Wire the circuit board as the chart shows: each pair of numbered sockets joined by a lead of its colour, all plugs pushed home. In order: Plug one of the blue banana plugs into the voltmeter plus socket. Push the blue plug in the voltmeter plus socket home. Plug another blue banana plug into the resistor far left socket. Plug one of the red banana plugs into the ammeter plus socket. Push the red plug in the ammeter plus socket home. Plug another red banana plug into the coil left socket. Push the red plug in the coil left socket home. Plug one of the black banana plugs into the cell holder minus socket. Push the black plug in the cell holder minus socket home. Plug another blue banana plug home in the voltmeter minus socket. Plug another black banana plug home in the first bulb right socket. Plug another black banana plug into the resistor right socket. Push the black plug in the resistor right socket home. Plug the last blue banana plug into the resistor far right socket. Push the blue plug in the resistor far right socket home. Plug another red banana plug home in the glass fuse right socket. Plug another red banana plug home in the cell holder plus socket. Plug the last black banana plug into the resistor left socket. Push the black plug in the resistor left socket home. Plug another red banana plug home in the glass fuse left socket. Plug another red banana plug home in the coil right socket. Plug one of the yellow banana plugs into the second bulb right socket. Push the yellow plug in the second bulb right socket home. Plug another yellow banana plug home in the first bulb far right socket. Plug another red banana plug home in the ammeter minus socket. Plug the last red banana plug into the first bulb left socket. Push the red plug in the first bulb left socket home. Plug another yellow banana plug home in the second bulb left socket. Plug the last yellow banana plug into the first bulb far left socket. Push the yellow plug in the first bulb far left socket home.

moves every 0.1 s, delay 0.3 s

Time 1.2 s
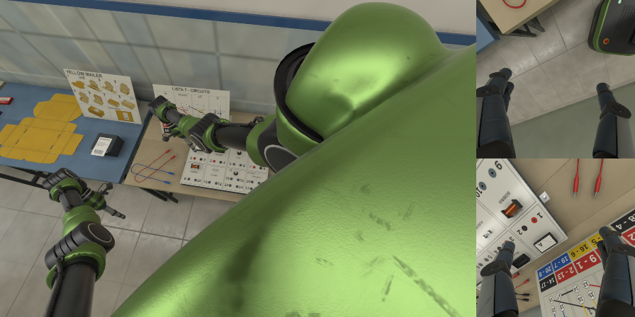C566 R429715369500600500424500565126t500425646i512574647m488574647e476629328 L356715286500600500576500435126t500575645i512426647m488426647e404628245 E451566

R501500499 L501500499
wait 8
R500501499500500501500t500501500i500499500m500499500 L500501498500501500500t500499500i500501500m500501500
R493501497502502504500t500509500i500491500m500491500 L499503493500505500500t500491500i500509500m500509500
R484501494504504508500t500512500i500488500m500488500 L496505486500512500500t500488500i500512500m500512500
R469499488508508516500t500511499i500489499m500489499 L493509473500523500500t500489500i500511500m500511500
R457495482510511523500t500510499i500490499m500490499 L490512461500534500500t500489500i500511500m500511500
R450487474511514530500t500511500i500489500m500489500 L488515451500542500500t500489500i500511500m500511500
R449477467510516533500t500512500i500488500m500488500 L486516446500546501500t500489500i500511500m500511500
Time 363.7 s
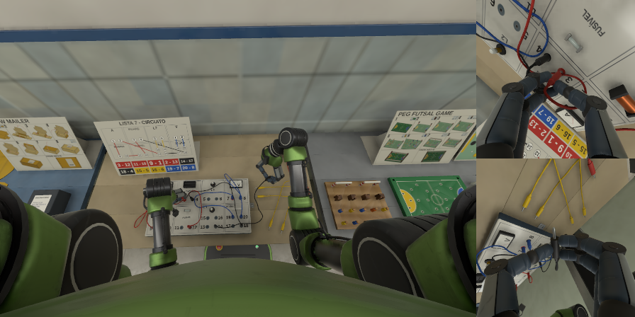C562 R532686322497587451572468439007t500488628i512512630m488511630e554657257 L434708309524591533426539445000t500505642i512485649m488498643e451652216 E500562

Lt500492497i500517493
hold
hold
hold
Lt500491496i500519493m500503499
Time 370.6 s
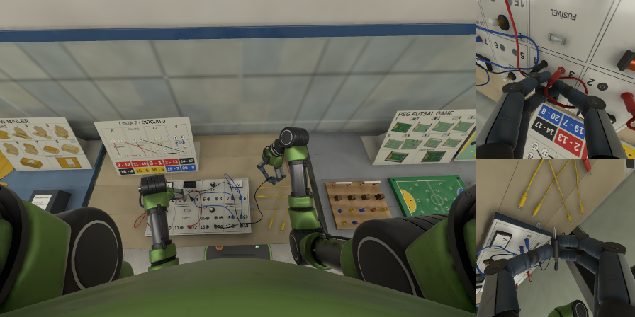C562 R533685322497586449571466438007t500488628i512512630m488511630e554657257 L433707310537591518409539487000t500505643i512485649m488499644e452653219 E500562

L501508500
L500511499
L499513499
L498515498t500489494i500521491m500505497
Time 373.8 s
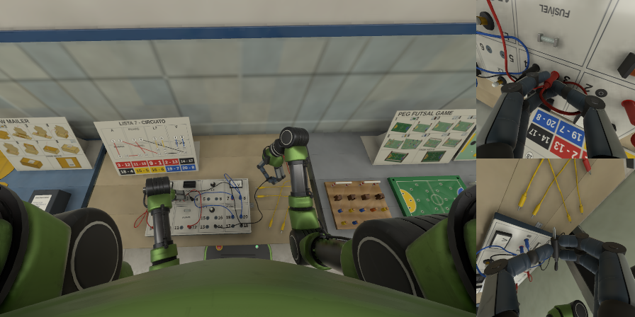C562 R533685322497586449571466438007t500488628i512512630m488511630e554657257 L432713310534593517408536487000t500502641i512483649m488498643e451653219 E500562

L499498500t500506501i500501498
L499496499
L499489498500497500500t500504501i500502499
L500480497500493500500t500501500
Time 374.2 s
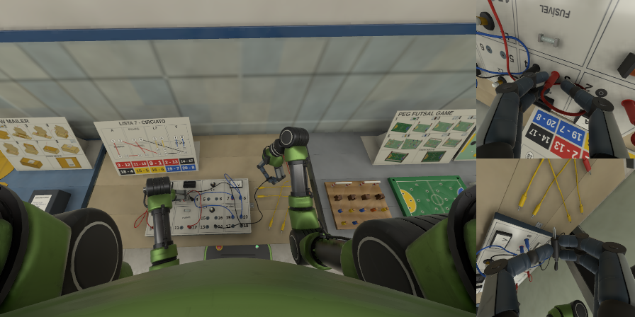C562 R533685322497586449571466438007t500488628i512512630m488511630e554657257 L433713310533593517408536487017t500517645i512481647m488484647e451653219 E500562

Ri500496498m500496498 L500472495500485500500t500499500i500503499
L502467494501477499500t500501500i500501500m500497500
L507464495504469497500t500501500i500498501
L515463498507465494500t500501500m500498500
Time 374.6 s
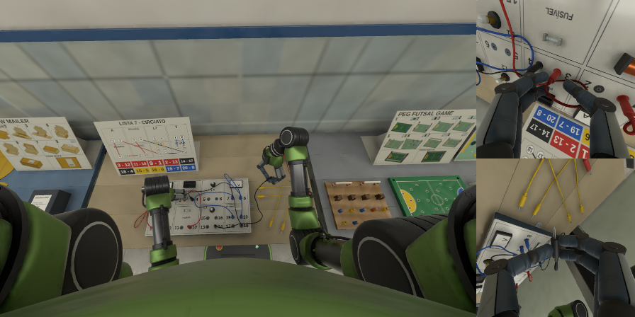C562 R533685322497586449571466438007t500488628i512512630m488511630e554657257 L432708309532593518408536483021t500520646i512482646m488483647e452653219 E500562

L526463502513465490500
L537463504518466485500
L547463505520468480500
L554463504520469476500
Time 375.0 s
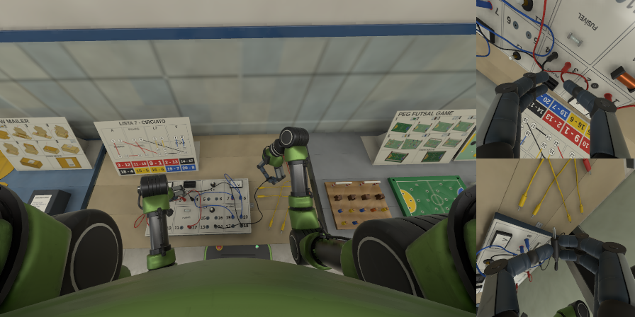C562 R533685322497586449571466438007t500488628i512512630m488511630e554657257 L435697308527590533420540455023t500521646i512481647m488481647e451652215 E500562

L561465500516472472500
L566467495513475469500
L570470490508478466500
L573474488503481465500
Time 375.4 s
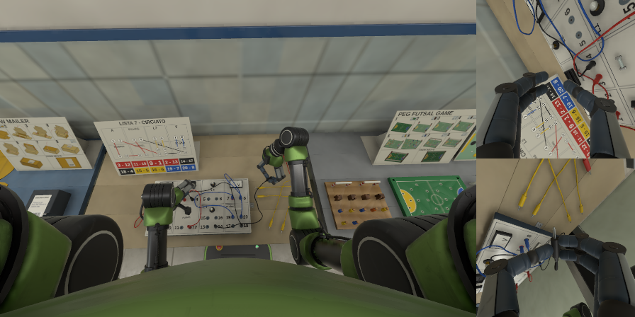C562 R533685322497586449571466438007t500488628i512512630m488511630e554657257 L450684311526574561450565443023t500521646i512481647m488481647e446647204 E500562

L575480489498484464500
L578486492494486463500
L580494496491487464500
R500501500500501500500 L581500500488488466500
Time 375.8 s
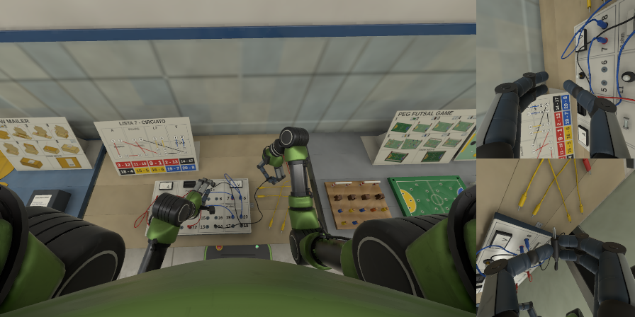C562 R533685322497586449571466438007t500488628i512512630m488511630e554657257 L473674309532557575492581442023t500521646i512481647m488481647e429642197 E500562

L579507505487490470500
L575512509488492474500
L565517512491495480500
L552520513494497486500
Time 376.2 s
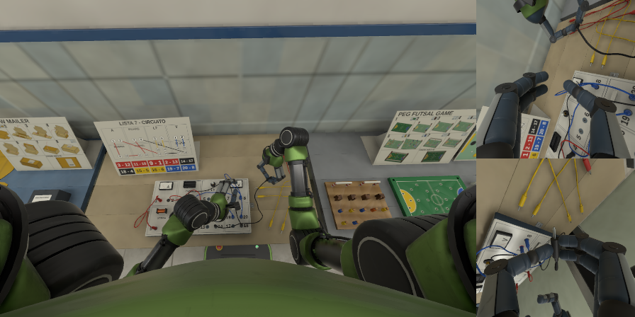C562 R533685322497586449571466438007t500488628i512512630m488511630e554657257 L498671308541550576531570436023t500521646i512481647m488481647e416645209 E500562

L535520512
L522517510
L512512507
L506507504
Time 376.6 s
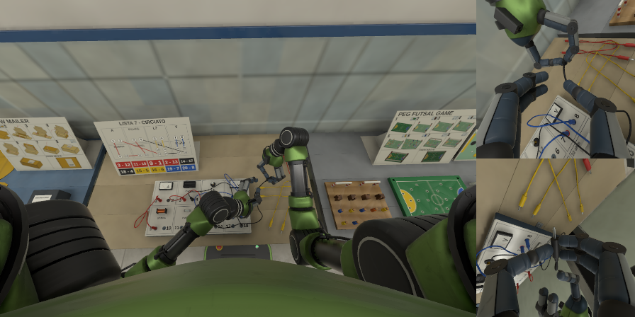C562 R532685322497586449571466438007t500488628i512512630m488511630e554657257 L518676312546549574549555433023t500521646i512481647m488481647e420651223 E500562

L503504501
hold
hold
hold
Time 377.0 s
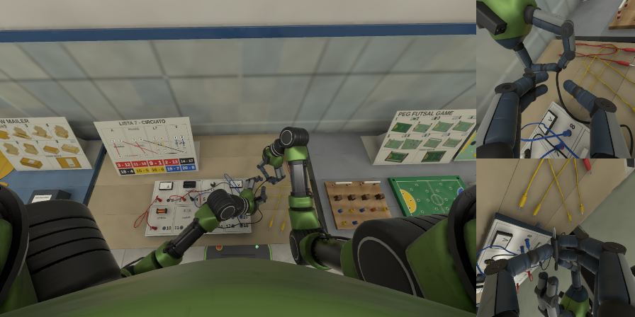C562 R532685322497586449571466438007t500488628i512512630m488511630e554657257 L522679314547548574550554433023t500521646i512481647m488481647e424653227 E500562

L503503502
L506504505500501499500
L511507510
L514508513501502499500t500496500i500504500m500504500
L514508512t500495500i500505500m500505500
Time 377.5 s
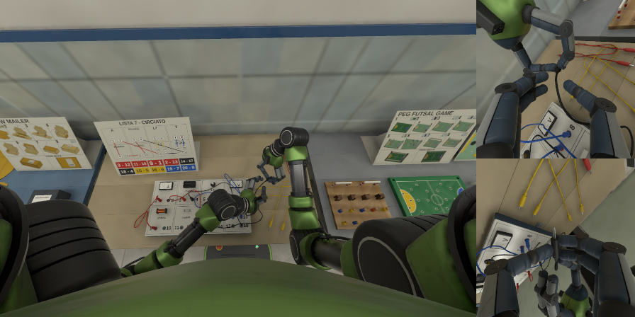C562 R533685322497586449571466438007t500488628i512512630m488511630e554657257 L523680315548548574550554432023t500521646i512481647m488481647e424653228 E500562

L511507509t500495500i500505500m500505500
L507505505t500495500i500505500m500505500
R500501499 L504503503t500497499i500503499m500503499
Lt500488495i500510496m500510496
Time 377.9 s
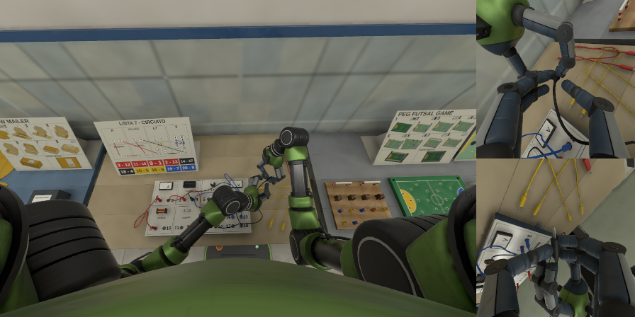C562 R532685322497586449571466438007t500488628i512512630m488511630e554657257 L527682319549547573550554432016t500517646i512484647m488484647e428655231 E500562

Lt500496499i500503499m500503499
Lt500490496i500509497m500508498
Rt500504498i500497499m500497499 Lt500482491i500516493m500511495
Rt500501500i500499500m500499500 Lt500476485i500522489m500517491
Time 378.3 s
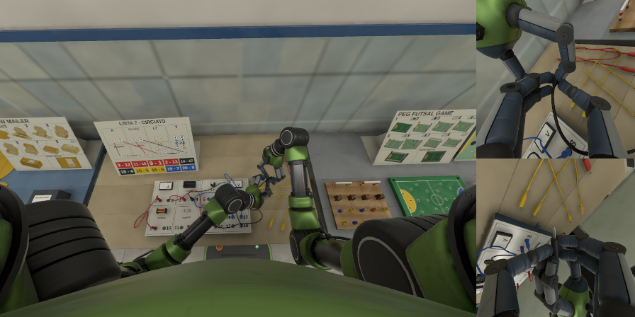C562 R533685322496586449571466438007t500488628i512512630m488511630e554657257 L529683320549547573549554432004t500511644i512488646m488491645e430655232 E500562

Rt500499500i500501500m500501500 Lt500478487i500523489m500513493
Rt500498500i500502500m500503501 Li500525488
Rt500497499i500504499m500504500 Lt500485493i500521491m500505498
Rt500496499i500505500m500505500 Lt500491496i500517493m500501500
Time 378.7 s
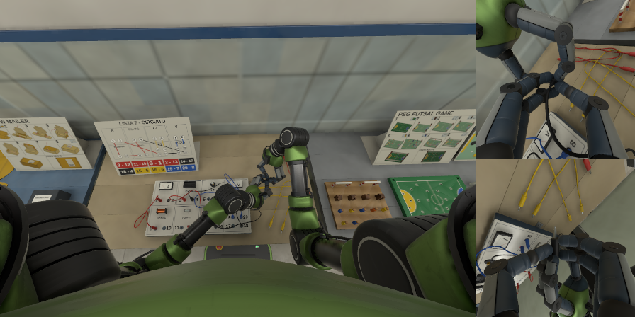C562 R533685322496586449571466438007t500487628i512512631m488511629e554657257 L529683320549547573549554432000t500507642i512487646m488500641e430655232 E500562

Rt500495500i500505500m500506501 Lt500495499i500514495m500498502
Rt500496501 Lm500498501
hold
R501499502t500499501 L499500498t500492497m500501500
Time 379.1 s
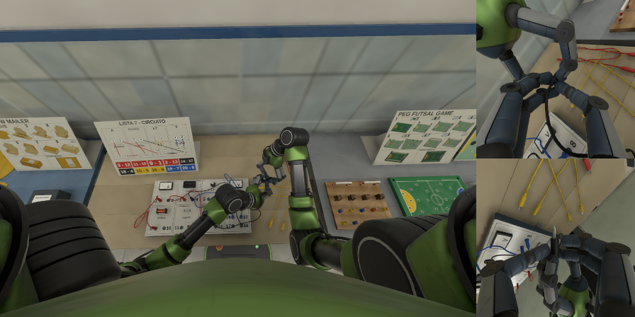C562 R533685322496586449571466438016t500483628i512517630m488515629e554657257 L529683320549547573549554432000t500507642i512487646m488500642e430655232 E500562

R502496504 L497499496
R504490509502498499500 L494498492499500500500
R506487512504495499500t500504500i500497500m500497500 L491497486497499500500
R510488513509488497500t500502500i500499500m500499500 L488495474491498501500
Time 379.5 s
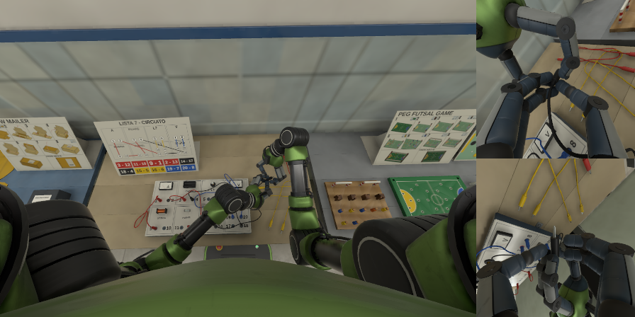C562 R533685322497586449571466438022t500480629i512519630m488519630e554657257 L529683320549547573549554432000t500508644i512488646m488499643e430655232 E500562

R514493511514481494500t500502500i500497500m500497500 L485494462486496503500
R517500509519472491500t500501500i500499500 L479494449479492506500
R520506506522466489500t500504498i500497499m500497499 L472496442474488509500t500490496i500516494m500502499
R522510504522461487500t500501500i500499500m500499500 L461498442471483512500t500487494i500518493m500504498
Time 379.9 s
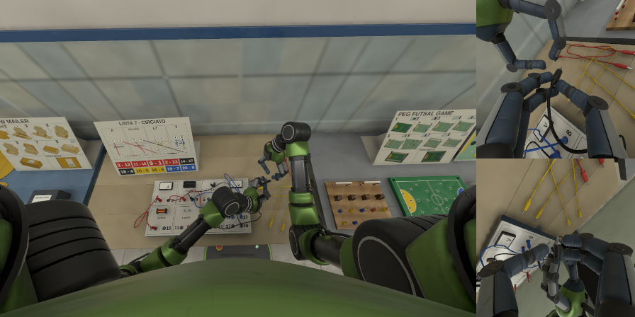C562 R535681326502589454575469442018t500482629i512518630m488517630e554656260 L526682314548551571550550430000t500508644i512488646m488499643e427654230 E500562

R523511502521459486500 L452502446470479515500t500484492i500520491m500506497
R524513501518457485500 L447507453471475518500t500482490i500523489m500508496
R524514501516456484500 L447514459472472522500t500480488i500525487m500510494
R525515501513455483500 L454524467473471525500t500478487i500527486m500511494
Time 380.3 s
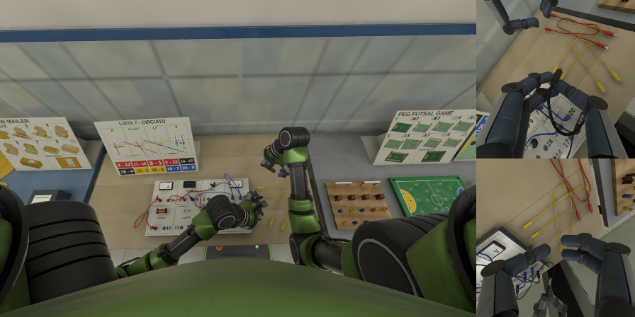C562 R542683329525595482589470465014t500484628i512515630m488515630e554657255 L516681296533574559556535425000t500508644i512488647m488500643e420652228 E500562

R525515500511455482500 L465532475475472527500
R525516499508455481500 L478537484478475527500i500528485
R526517499506455481500 L489538491482479525500
R526517499503455481500 L496532495486484521500
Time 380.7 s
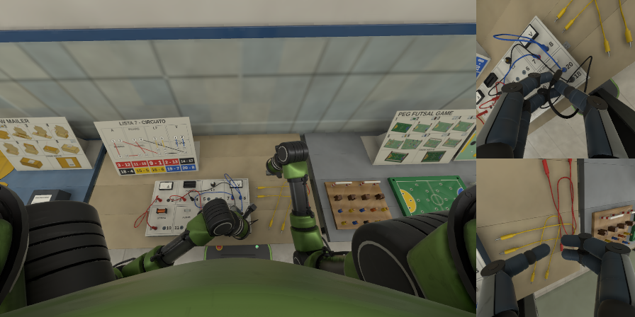C562 R551687330543589516590456504015t500484629i512516630m488515630e556657243 L499686283499593537570527434000t500506643i512487647m488502642e417651228 E500562

R527518498501455481500 L499524498490488516500t500477486i500525488
R527519497498454481500 L500515499494493510500
R527520495495454481500 L500508500497496505500t500481490i500521491m500506497
R528521493492455481500 Lt500487494i500517493m500502499
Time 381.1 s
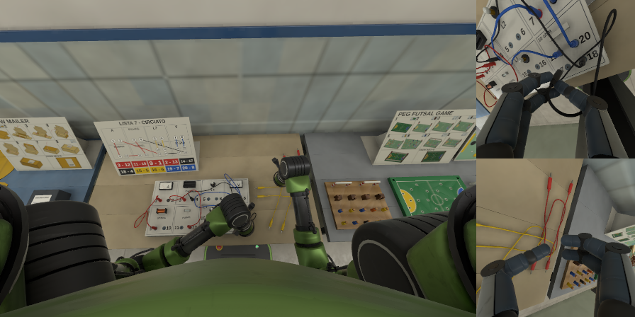C562 R559692331545578544567438541015t500484629i512516630m488515630e557656231 L494697279467593514576535445000t500506643i512487647m488502642e426655234 E500562

R528522491490455482500 Lt500492497i500514495m500499501
R528522488487456483500 Lt500491496
R527522486485456484500
R524521484483456485500
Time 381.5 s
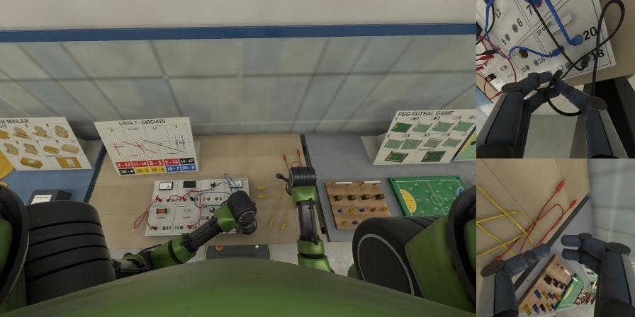C562 R568698330533572561524431568015t500484629i512516630m488515630e556654223 L494700279461591509576538448000t500506643i512487647m488501642e431656237 E500562

R522520484482456486500
R518518483480457487500
R516517483479457488500
R513515482477458489500
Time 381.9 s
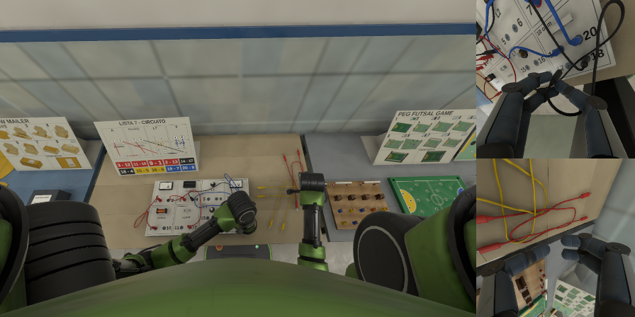C562 R577705326515578561475443578015t500484629i512516630m488515630e551653220 L494700279461592509576538448000t500507644i512486648m488500643e431656237 E500562

R512514480476458490500
R510513479475459490500
R509512479474459491500
R507511478473460492500
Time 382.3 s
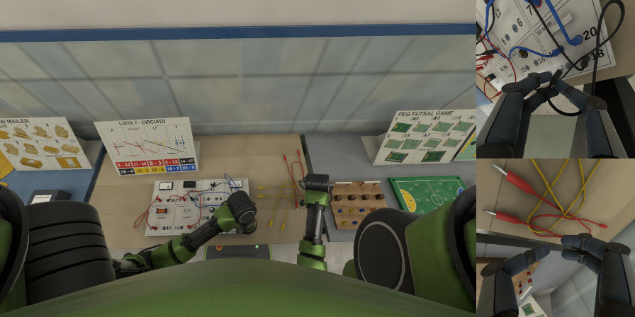C562 R581710321501588548437464569015t500484629i512516630m488515630e549654222 L494700279461592509576538448000t500507644i512486648m488500643e431656237 E500562

R505511479473461493500
R504509482476466494500
R503507485480473495500
R502505489487482496500
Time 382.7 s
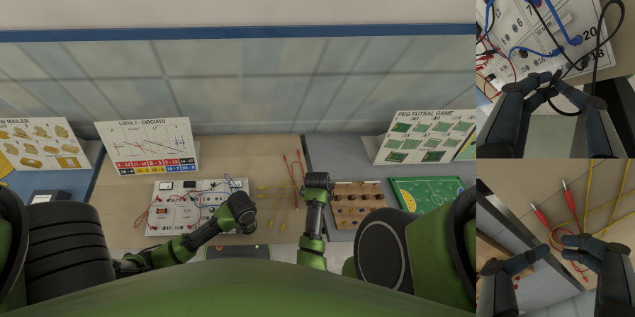C562 R584714312495599516407490534015t500484629i512516630m488515630e550655226 L494700279461592509576538448000t500507644i512486648m488500643e431656237 E500562

R500503494492490498500
hold
hold
hold
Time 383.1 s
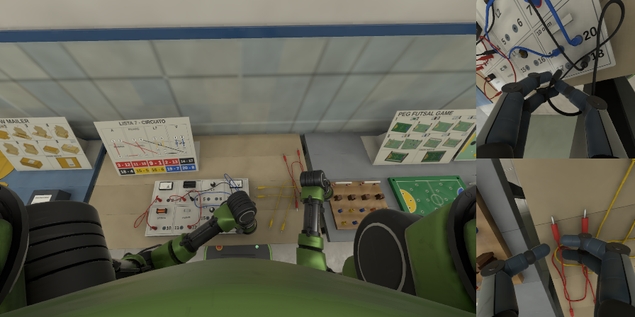C562 R585716307499600493400500507015t500484629i512516630m488515630e551655228 L494700279461592509576538448000t500507644i512486648m488500643e431656237 E500562

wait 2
R500506499501499500500 L500504499
R499511498502498500500 L500507499499500499500
R499519496502497500500 L500512499498500499500
R498525496503497500500 L500514498497500498500
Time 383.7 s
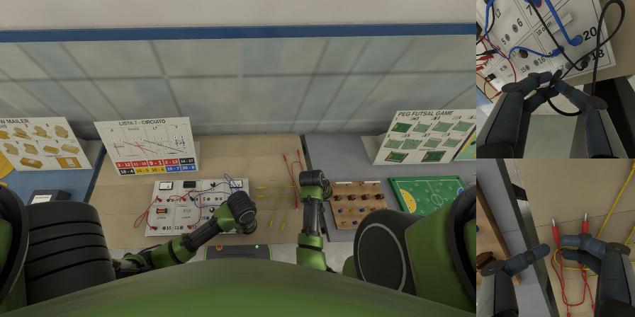C562 R585716307500600491400500504015t500484629i512516630m488515630e551655228 L494700279461592509576538448000t500507644i512486648m488500643e431656237 E500562

R499528496 L500514497
R499526498t500504500i500496500m500496500 L501511497498500499500
R500522499501499500500i500495500m500495500 L501508497
R500517500t500504500m500495500 L502507498
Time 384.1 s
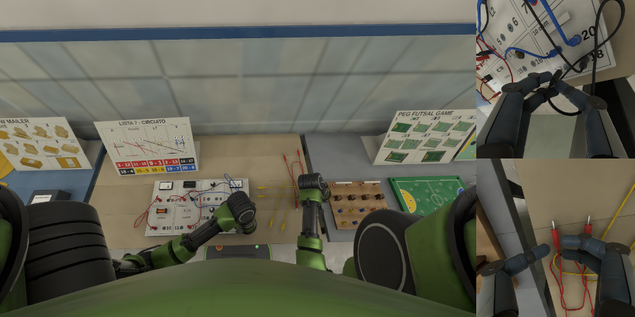C562 R585720306500600493400500502015t500484629i512516630m488515630e551655227 L494702279461592508577537447000t500507644i512486648m488500643e430656237 E500562

R500511499t500500501i500495500m500498500 L501508498
R499509499t500500501i500499500 L500510499
R499508499t500502499i500498499m500497499 L501512500
R499505499t500505498i500497498m500496498 L502513500
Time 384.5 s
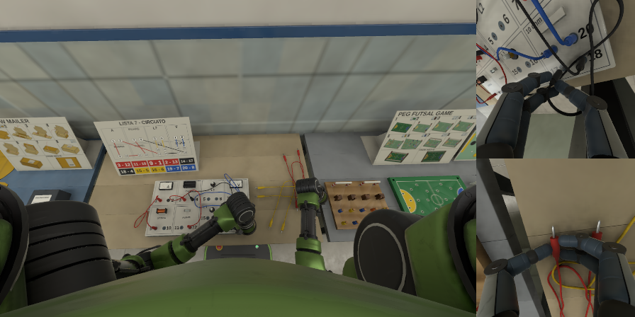C562 R585728306500600495400500500008t500487628i512512630m488512630e551655226 L494706278462592506577535446000t500507644i512486648m488500643e430656237 E500562

R499498499i500496498m500495498 L502514499t500489495i500516494m500503499
R500488499m500496499 L502514499t500487493i500519492m500505497
R500475501501502501500 L501511499t500485492i500521491m500507496
R500463505504505502500 L501509499t500483490i500524489m500509495
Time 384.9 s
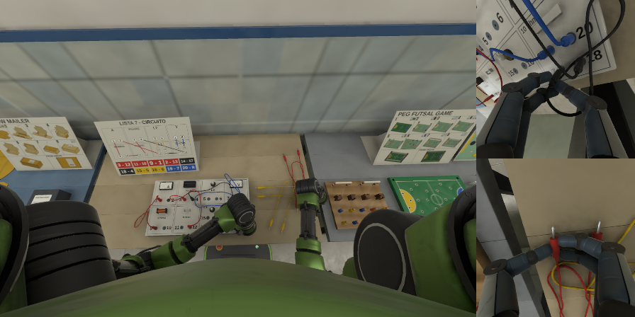C562 R585728306500600496400500500007t500488627i512511630m488511629e551655226 L495709278462593506577535446000t500506643i512486648m488499643e430656237 E500562

R499458513509512504500 Lt500482489i500527487m500511494
R498459521514519507500 Lt500480488i500529486m500513493
R498462531520527510500
R497466538524533513500 Lt500481488
